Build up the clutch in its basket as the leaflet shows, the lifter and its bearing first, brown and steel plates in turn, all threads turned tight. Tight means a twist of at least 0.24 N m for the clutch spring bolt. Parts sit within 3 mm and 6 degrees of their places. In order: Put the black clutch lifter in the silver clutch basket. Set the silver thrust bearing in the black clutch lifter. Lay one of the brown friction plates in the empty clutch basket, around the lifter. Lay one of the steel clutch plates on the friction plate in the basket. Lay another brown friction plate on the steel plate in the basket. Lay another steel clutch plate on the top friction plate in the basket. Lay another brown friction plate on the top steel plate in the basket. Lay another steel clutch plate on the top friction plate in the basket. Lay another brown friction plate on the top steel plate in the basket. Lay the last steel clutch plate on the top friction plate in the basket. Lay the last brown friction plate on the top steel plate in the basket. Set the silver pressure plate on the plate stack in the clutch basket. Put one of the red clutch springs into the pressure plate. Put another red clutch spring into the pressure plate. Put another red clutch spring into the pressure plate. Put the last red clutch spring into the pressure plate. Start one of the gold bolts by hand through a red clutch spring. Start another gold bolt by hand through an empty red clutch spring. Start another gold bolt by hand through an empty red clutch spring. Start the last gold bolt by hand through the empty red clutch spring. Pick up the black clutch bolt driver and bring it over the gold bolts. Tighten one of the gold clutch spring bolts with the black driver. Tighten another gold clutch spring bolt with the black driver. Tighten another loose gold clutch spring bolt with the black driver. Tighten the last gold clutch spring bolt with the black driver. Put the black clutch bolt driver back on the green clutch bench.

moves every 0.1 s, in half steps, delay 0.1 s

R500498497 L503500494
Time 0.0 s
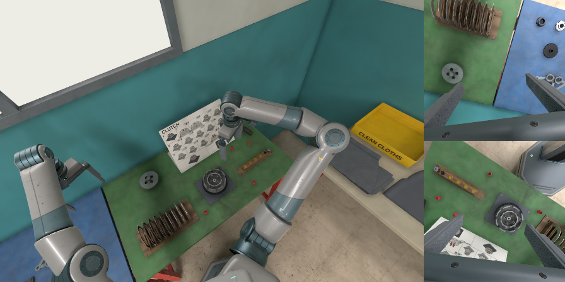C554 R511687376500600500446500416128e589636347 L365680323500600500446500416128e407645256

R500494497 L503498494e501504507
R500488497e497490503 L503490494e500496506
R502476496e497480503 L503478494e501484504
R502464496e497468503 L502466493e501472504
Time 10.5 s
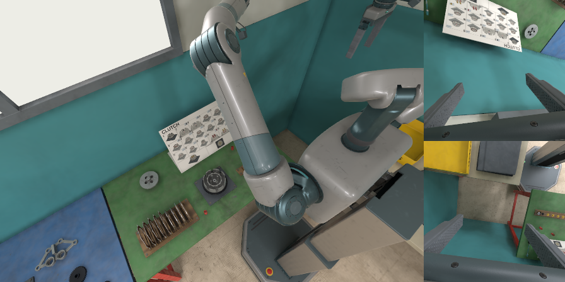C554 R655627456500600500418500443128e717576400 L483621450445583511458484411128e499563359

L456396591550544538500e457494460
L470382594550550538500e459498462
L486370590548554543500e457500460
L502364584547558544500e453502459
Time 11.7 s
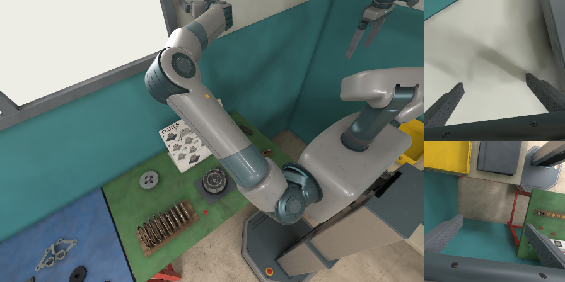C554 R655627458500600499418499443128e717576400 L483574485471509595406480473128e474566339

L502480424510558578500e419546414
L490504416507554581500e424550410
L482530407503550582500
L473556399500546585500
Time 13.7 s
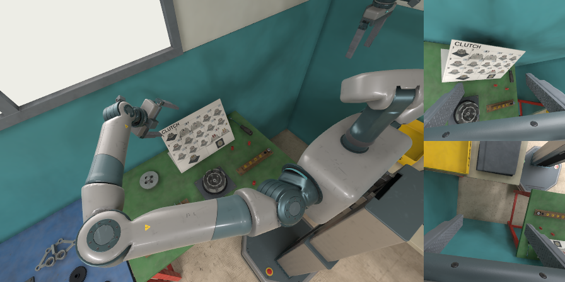C554 R655626456500600500418500443128e717576400 L442655388526578557562442552128e440611267

L428602348459514530500
L435592355461512526500
L442580362463510521500
L449570370463508519500
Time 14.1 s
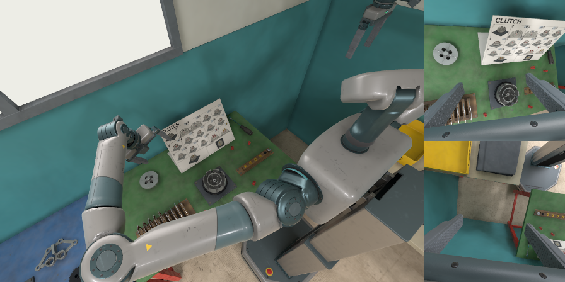C554 R655626456500600500418500443128e717576400 L430673364515592537575465556128e441620258

L456560380466508516500
L462552390468506513500
L469544400473506512500
L475538411474504511500
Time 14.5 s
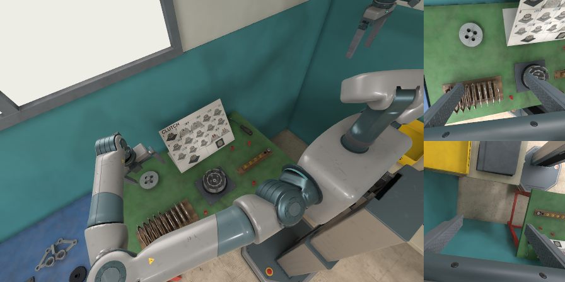C554 R655626456500600500418500443128e717576400 L422684345507598518580484557128e443626252

L480530423478504509500
L485524434481502506500
L488518446486502505500
L491514456487500504500
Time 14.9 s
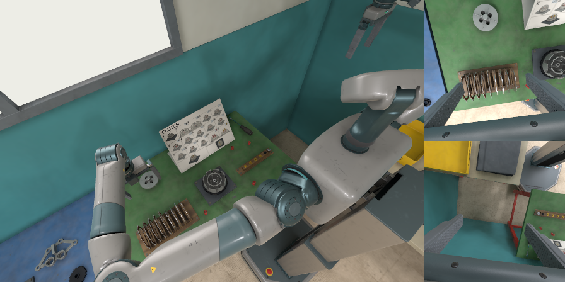C554 R655626456500600500418500443128e717576400 L418690332502600506582495557128e444631248

L494508470
L499504482
L500500492497500500500
hold
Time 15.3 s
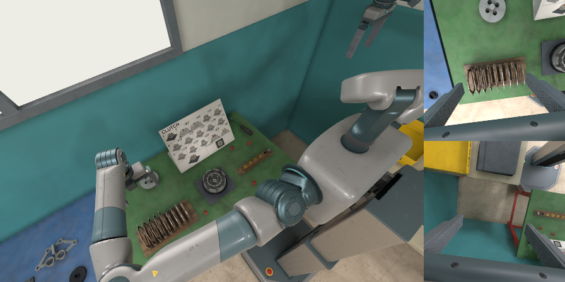C554 R655626456500600500418500443128e717576400 L416692326500600501582499557128e445633246

hold
hold
hold
hold
L504496496
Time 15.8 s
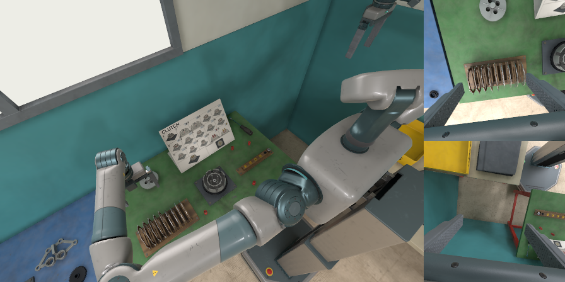C554 R655626456500600500418500443128e717576400 L416692326500600500582500557128e445633246

hold
hold
hold
hold
hold
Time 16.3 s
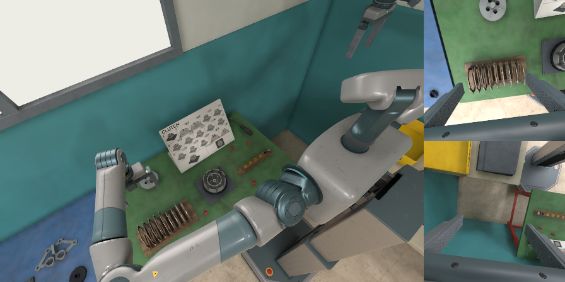C554 R655626456500600500418500443128e717576400 L416691325500600500582500557128e445633246

hold
R503498497
R503498497501498501500
R504498496
R507498496503496503500
R507496496504496504500
R507496496504496504500
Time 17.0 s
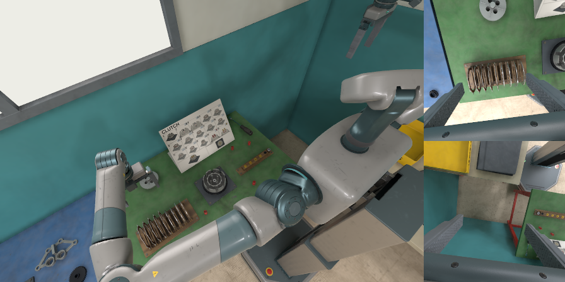C554 R655626456499600501419500442128e717577400 L416691325500600500582500557128e445633246

R509496495503494506500
R509496495504494507500
R509496495504492507500e517516489
R510494493507492507500
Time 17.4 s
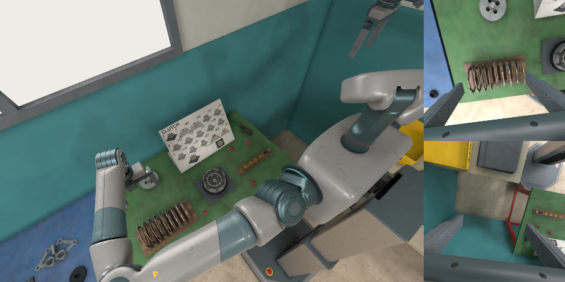C554 R656626455496600503421498439128e720579399 L416691325500600500582500557128e445633246

R509494492507490507500
R509492492508490509500
R509494492508490509500
R510494493508488509500
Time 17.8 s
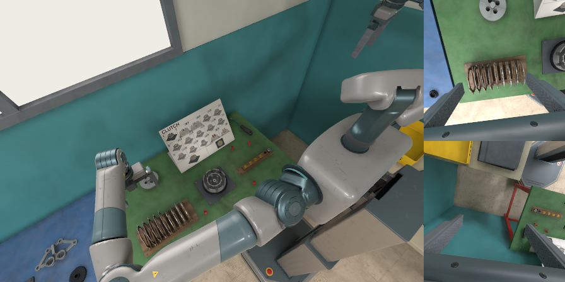C554 R657625454491599507424498435128e723583396 L416691325500600500582500557128e445633246

R510494493510488510500
R509492492510486510500e524534488
R507492490511486512500e524536488
R506494492512484510500e524538488
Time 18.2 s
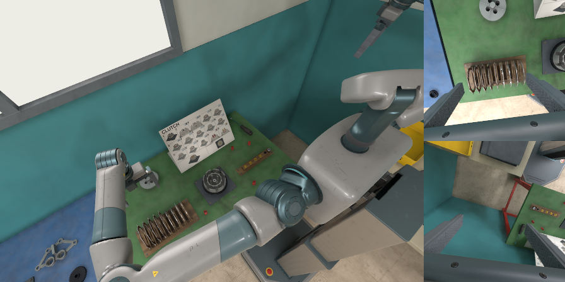C554 R658624454485598511429497430128e727589395 L416691325500600500582500557128e445633246

R506494492514482512500
R504492493514482512500
R503492492514482512500
R502490493515480510500
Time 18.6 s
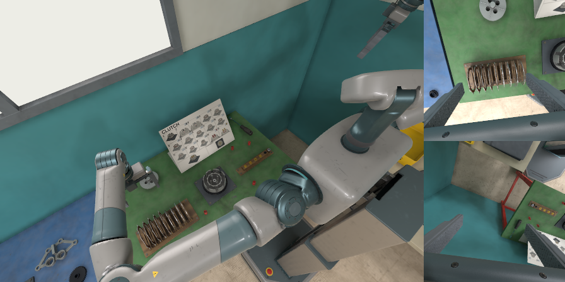C554 R659623452478596516436498423128e732596393 L416691325500600500582500557128e445633246

R500490492518480510500
R497490491519478512500
R497488491519478512500
R496488490521476511500e517558509
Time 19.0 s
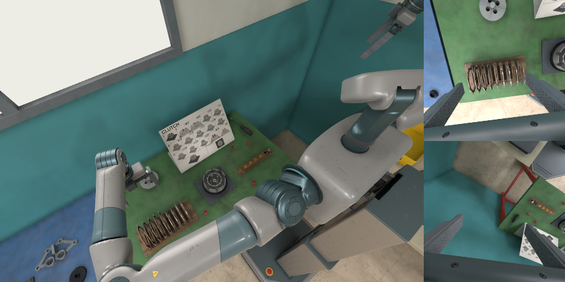C554 R658621451470593523445503417128e735604393 L416691325500600500582500557128e445633246

R495486491521476511500e512556513
R492486491524476511500e511558514
R489482491525476509500e508558520
R486480491527474508500e505554523
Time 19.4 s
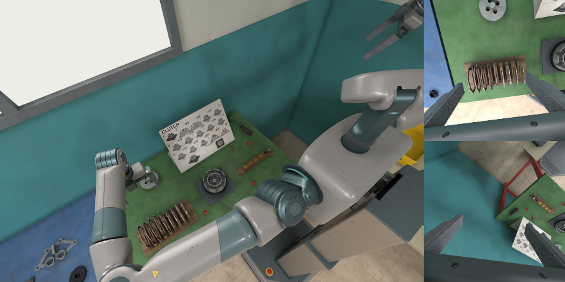C554 R657620450461587529456510411128e738613394 L416691325500600500582500557128e445633246

R485478490527474508500e503556527
R485478490529472508500e499554528
R483476488529472508500e498552530
R481472488531472507500e496548531
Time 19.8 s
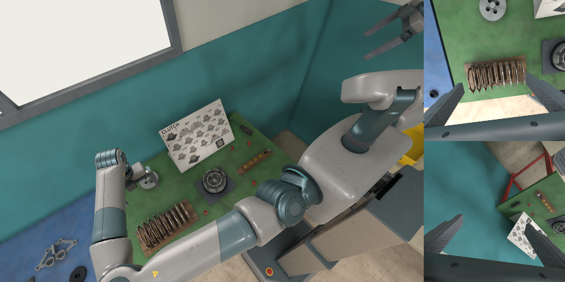C554 R654616449453580536469523408128e738622398 L416691325500600500582500557128e445633246

R479468487532472505500e493546537
R478466485535474505500e490542536
R478464482537474504500e487538539
R477462481538474503500e485532542
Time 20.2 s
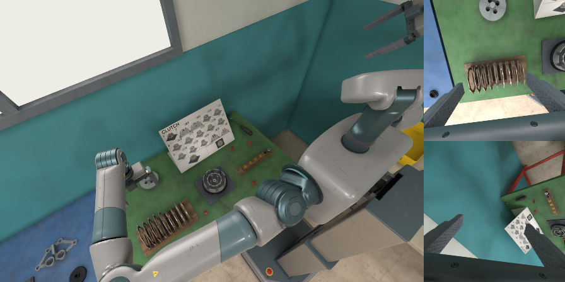C554 R651612447445572542482539410128e738630403 L416691325500600500582500557128e445633246

R478458479540474501500e482526545
R477458478540474501500e480524546
R477454475541474500500e480520546
R475452474544474500500e479514545
